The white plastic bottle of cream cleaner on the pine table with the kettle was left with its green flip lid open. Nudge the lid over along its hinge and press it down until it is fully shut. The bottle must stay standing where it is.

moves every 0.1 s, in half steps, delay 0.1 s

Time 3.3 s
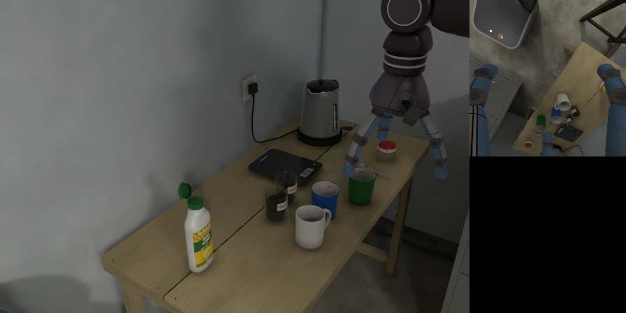C530 R559597413500600500420500560142t500418647i571541647m429541647e579536398

hold
Rt500508503i497498502m503498502
Rt500537510i482492507m517490507
Rt500569507i462482510m536479510
Rt500591489i451476507m547472507
Rt500578476i456478502m542475502
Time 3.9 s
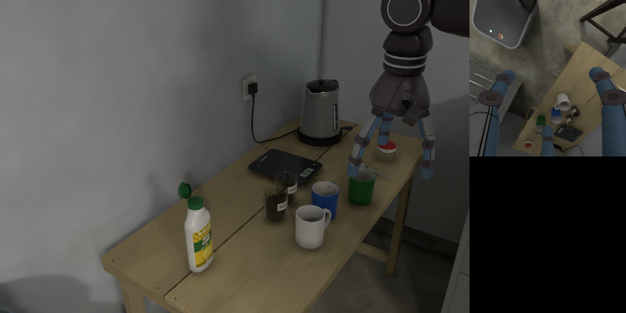C530 R559597413500600500420500560102t500453657i556534653m444532653e579536398

Rt500546478i473486499m526484499
Ri493497500m506496500
Rt500505496i498499499m502499499
Rt500493505i496496492m505498492
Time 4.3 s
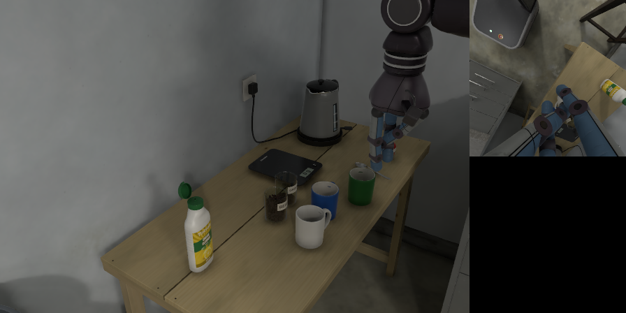C530 R559597413500600500420500560031t500529634i516514656m482510656e579536398

Rt500480512i495493475m507497474
Rt500473513i501496458m501500458
Rt500481507i506500464m495503462
Rt500482507i504504474
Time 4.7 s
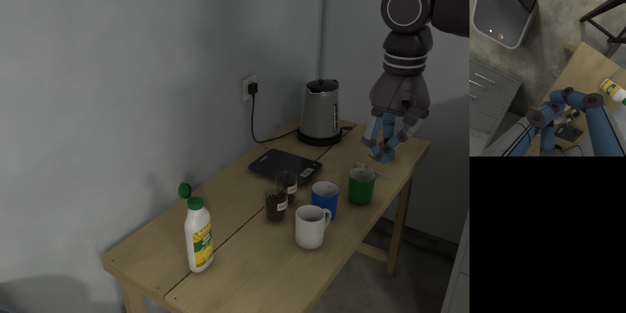C530 R559597413500600500420500560014t500519640i512505635m488505634e579536398

Ri503503492
Rt500496501i503502497m498502497
Ri501501498
R495500503500504500500
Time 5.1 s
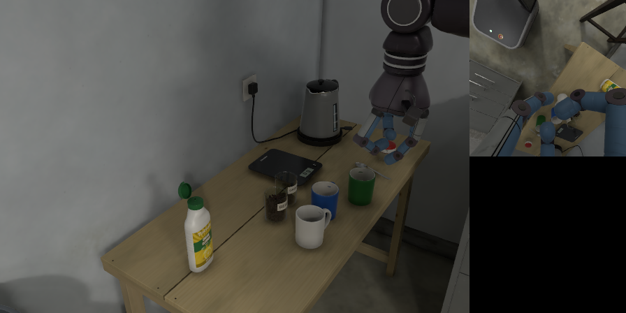C530 R559597413500600500420500560009t500501646i516509611m484509609e579536398

R487500509499510503500
R467500519497522507500
R447500532498538511500
R424498548495554515500
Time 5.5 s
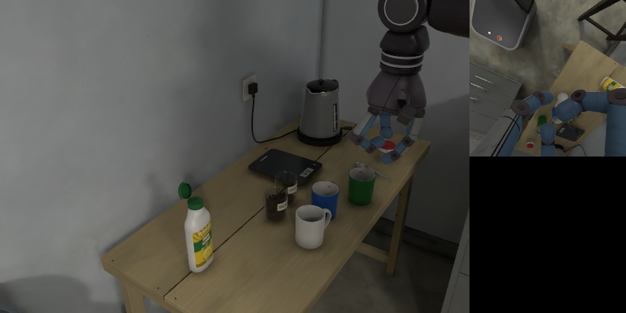C530 R557597414499600500423499564009t500500647i516510609m484510608e578536399

R403496559493568519500
R391494567490578521500
R386492570487582523500
R385492573484582523500
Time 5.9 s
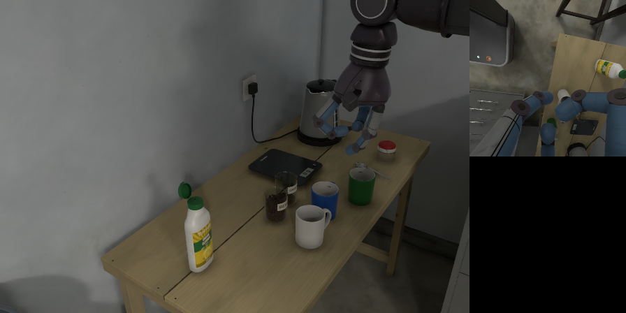C530 R542597423489599498451496587009t500500647i516510609m484510608e569536408

R385490573482582524500
R386488575479582523500
R386486575477582523500
R387484576474582522500
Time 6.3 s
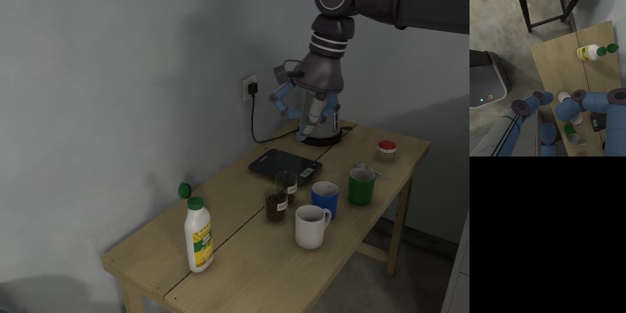C530 R522595436475597497496502600009t500500647i516510609m484510609e557536421

R387482576471580521500
R389480578469580523500
R390478577467580522500
R391478579464578521500
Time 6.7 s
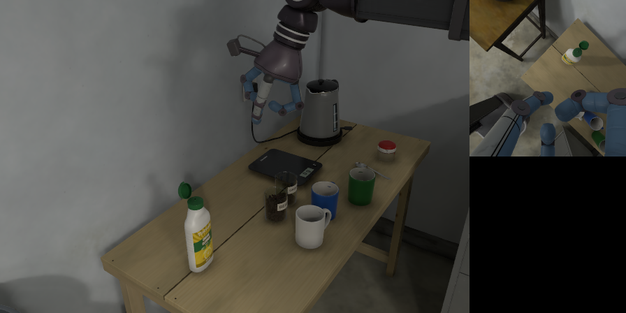C530 R503593449461592497541520589009t500500647i516510609m484510609e546536434

R391476579462578523500
R392476580459576522500
R395474581458576523500
R396472583455574522500
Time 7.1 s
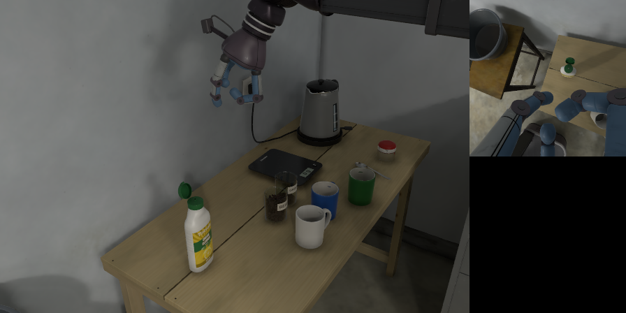C530 R484589462449586498571543557009t500500647i516510609m484510609e535536446

R396472583453574524500
R403472578452568522500
R414474569456560520500
R435480555465546516500
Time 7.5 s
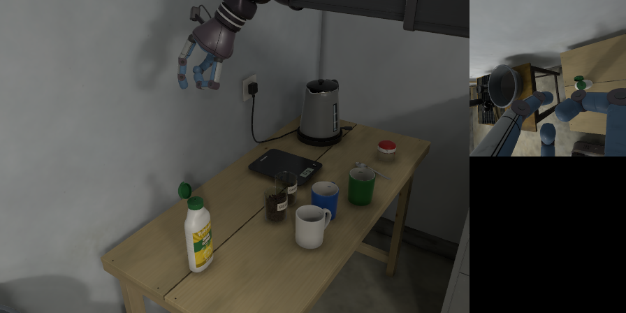C530 R467584476438579500578562510009t500500647i516510609m484510609e524536459

R456484539476532511500
R474490522486518507500
hold
hold
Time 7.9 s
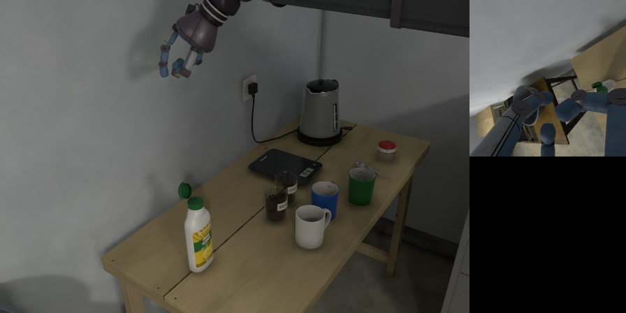C530 R458581484433574502572567482009t500500647i516510609m484510609e518536466

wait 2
R502502499
R500510500e502510499
R500520500e502520499
R500532500e502532499
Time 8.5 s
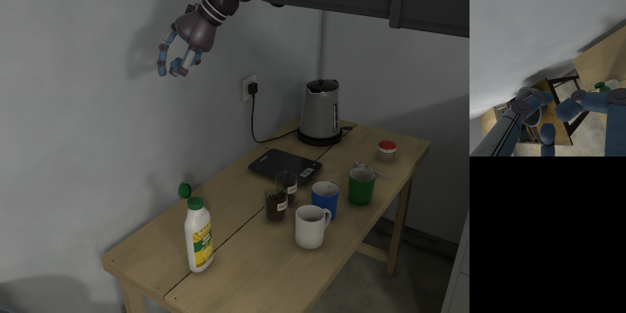C530 R457581484432573502572567480009t500500647i516510609m484510609e517536466

R500542500e502544499
R500554500e499550498
R500564500e496556498
R500570500e494558499
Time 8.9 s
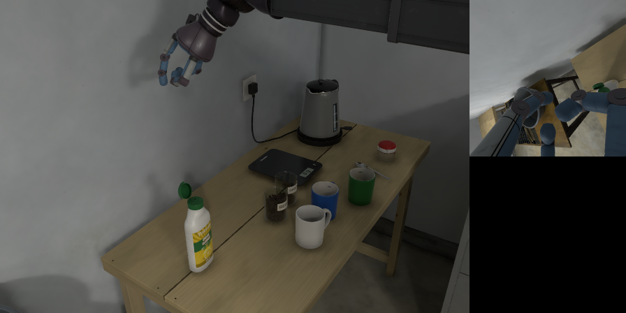C530 R457588484432573502572567481009t500500647i516510609m484510609e517542466

R500570500e496558498
R502568499e497558499
R502564499e499558498
R502564499e501558497
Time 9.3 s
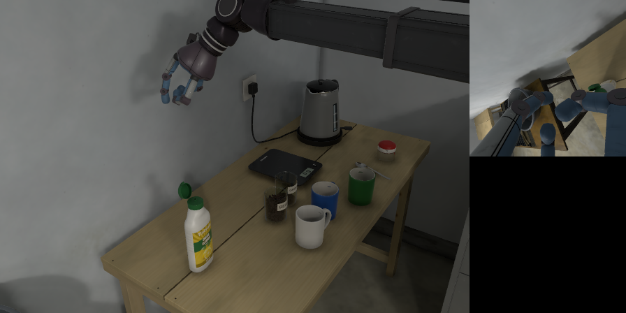C530 R457598484433575502573566480009t500500647i516510609m484510609e516552466

R500562500e502558499
R501562502e500558500
R501564502e500558500
R500564500e499558498
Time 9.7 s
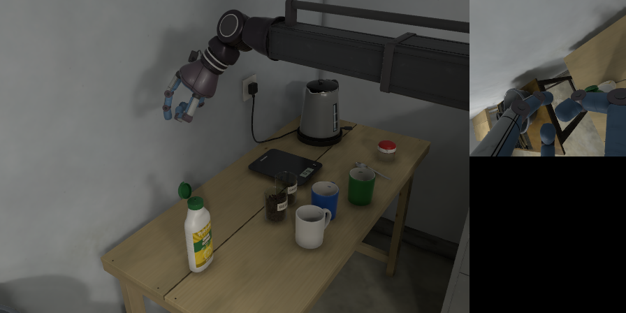C530 R457608484433574502573566481009t500500647i516510609m484510609e517562466

R500566500e496558498
R500566500e499558498
R500564500e499558498
R500562500e501558497
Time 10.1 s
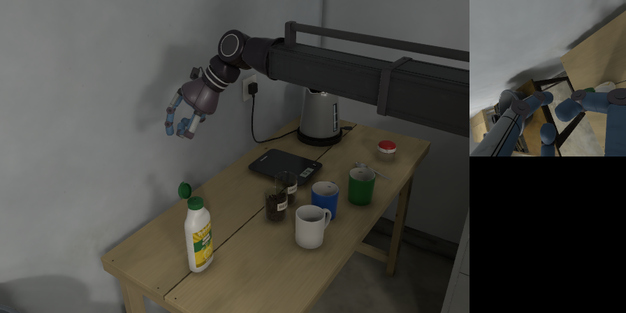C530 R457618484433575502573566480009t500500647i516510609m484510609e516572466

R500564500e501558497
R502564499e499558498
R502566499e499558498
R502566499e499558498
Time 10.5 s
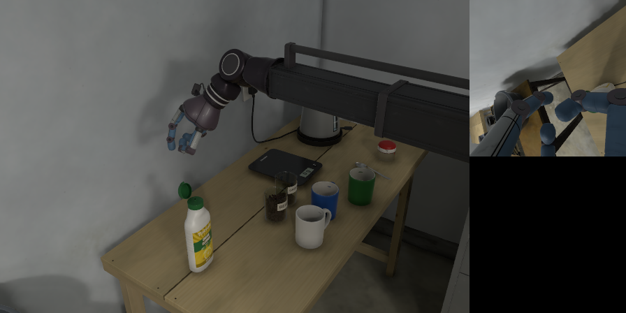C530 R457628484433574502573566481009t500500647i516510609m484510609e517582466

R500562500e499558498
R500562500e500558500
R500558500e502558499
R500550500e506556498
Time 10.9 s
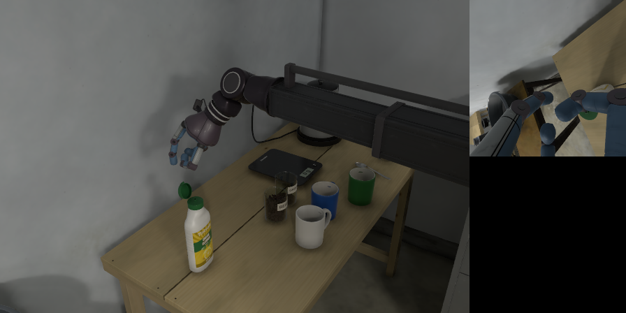C530 R457638484433574502573566481009t500500647i516510609m484510609e517592466

R500540500e506544498
R501526502e503530498
hold
hold
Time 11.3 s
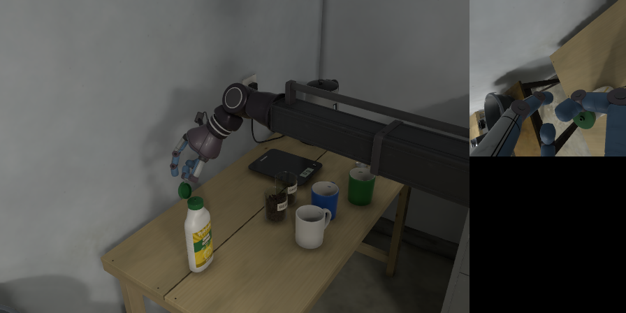C530 R457646484432573502572567481009t500500647i516510609m484510609e517601466

hold
R500500500
R497506499499502496500
R496514498501502490500
R493524497501500483500
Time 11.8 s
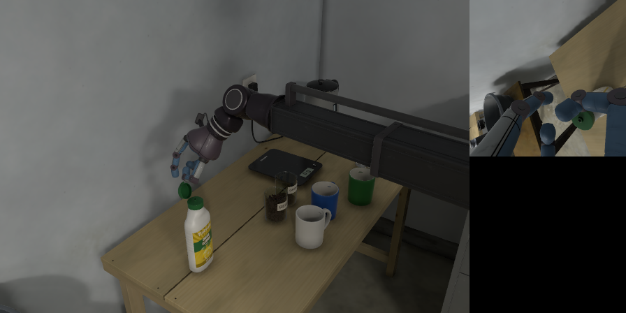C530 R457646485432574502572567480009t500500647i516510609m484510609e517601466

R495530496501500476500
R503534493499500472500
R512530490500500474500
R523516485500500486500
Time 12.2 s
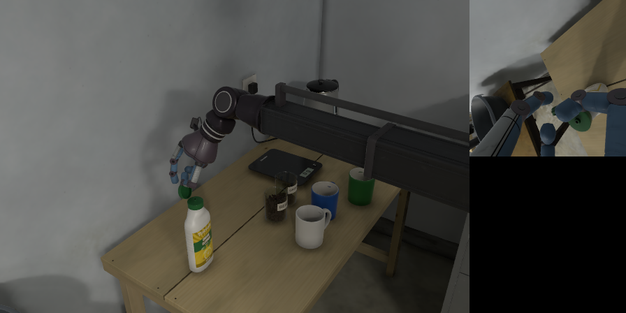C530 R456651484442581502579558480009t500500647i516510609m484510609e511601466

R530502480501500497500
R536492479500500507500
R538490477
R536494479
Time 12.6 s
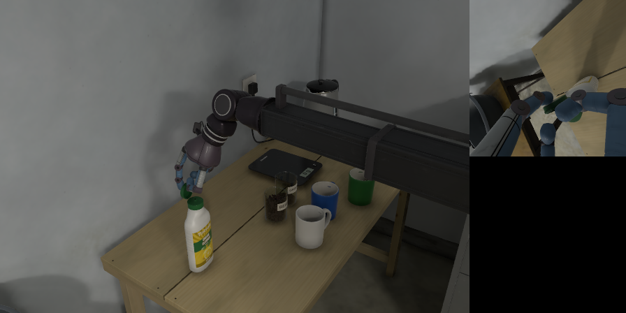C530 R461653481446584502582553480009t500500647i516510609m484510609e513601463

R536500479500500500500
R535506480499500496500
R533510481499500491500
R525510484501500490500
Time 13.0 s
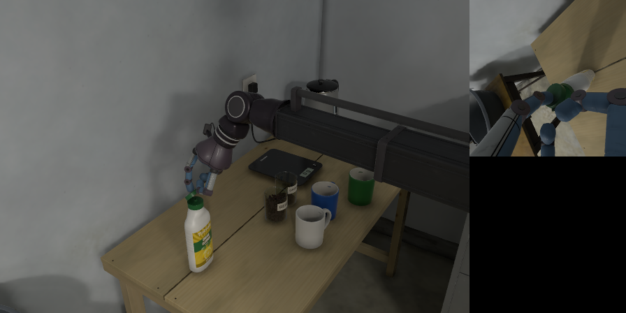C530 R467652477445583502581554480009t500500647i516510609m484510609e520601459

R518510488499500491500
hold
hold
hold
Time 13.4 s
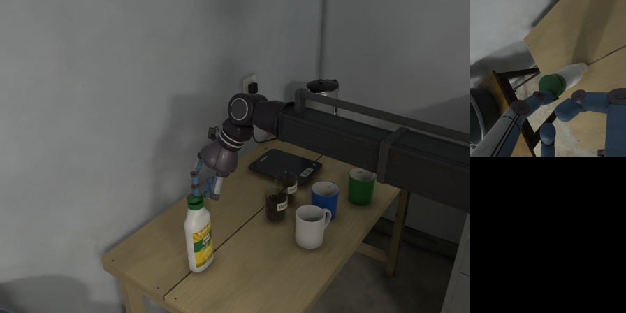C530 R471654475449586501584550480009t500500647i516510609m484510609e521601457

hold
R500502500502500499500
R500504500502500496500
R500506500500500493500
R497508499499500491500
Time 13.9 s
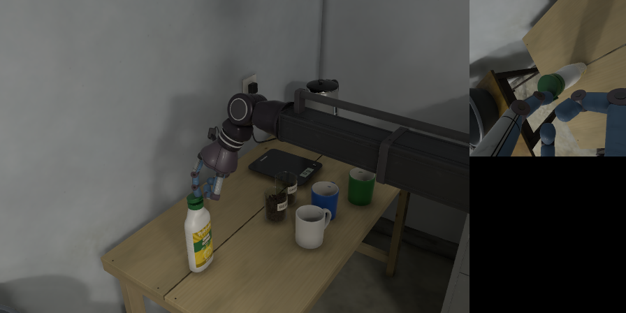C530 R471654475450587502585549480009t500500647i516510609m484510609e520601457

R497508499499500491500
R497508499501500490500
R500508500501500490500
R498512501500500488500
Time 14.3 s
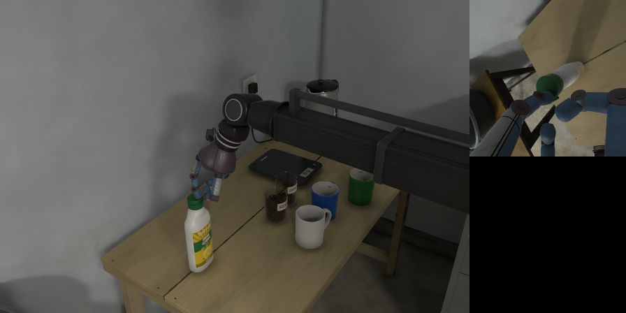C530 R471655475454589502587545480009t500500646i516510609m484510609e518601458

R498512501500500488500
R498514501500500488500
R497504502500500500500
hold
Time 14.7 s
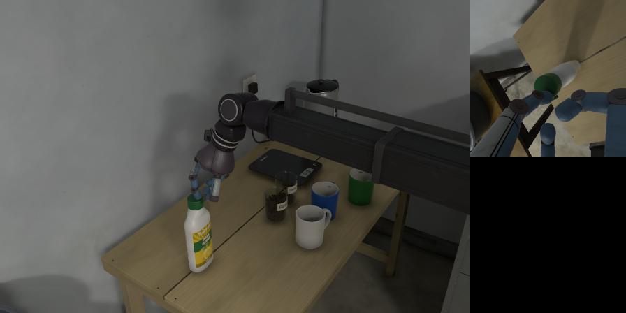C530 R471656475458591502589541480010t500499646i516510609m484510609e515601458

hold
Rt500502501
hold
hold
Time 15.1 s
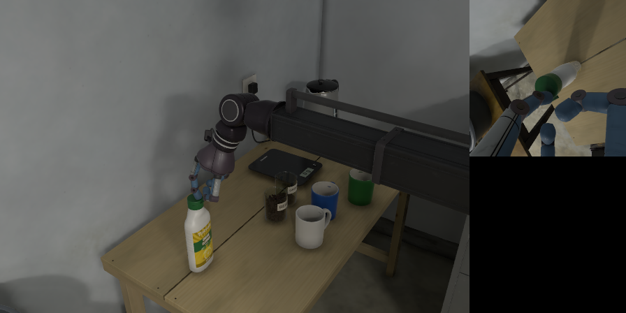C530 R471656475457590502588543480009t500500647i516510609m484510609e516601457

hold
R501496502498500508500
R503486501499500520500
R508468497499500534500
R517448489500500543500t500499500
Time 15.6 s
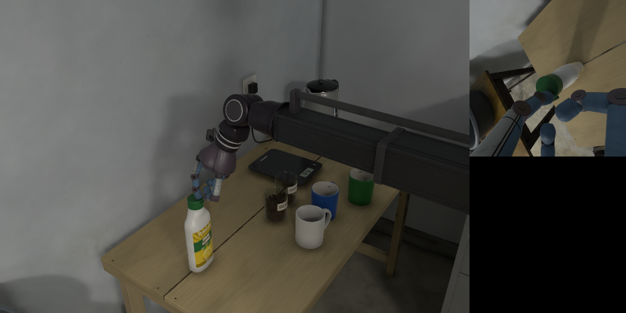C530 R471655475451587502585548480010t500501647i516510609m484510609e518601457

R536438474500500548500
R555436459500500548500
R571444444500500540500
R581454437502500532500
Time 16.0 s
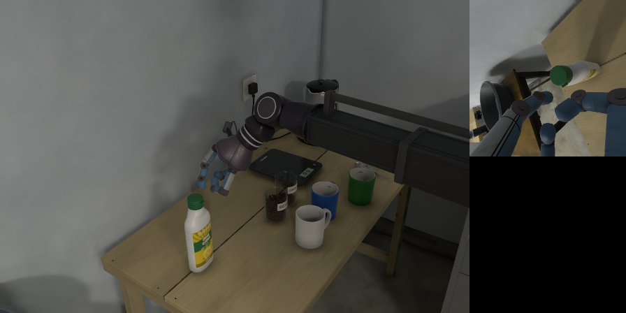C530 R476645470430572502570569480009t500500647i516510609m484510608e534601453

R583466433500500522500
R582476432500500514500
R568484443501500509500
R548490461
